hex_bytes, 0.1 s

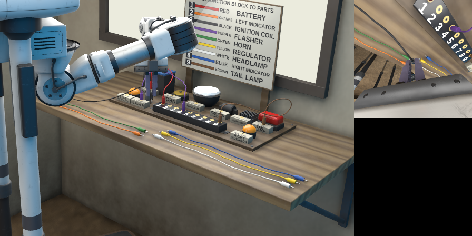R -58 608 1813, 5 97 -22, 97 0 23, 10. Base. Camera 727, 2 36 93, 100 -5 0

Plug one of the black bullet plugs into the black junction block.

8268517F881D8A28A1FFC800800800
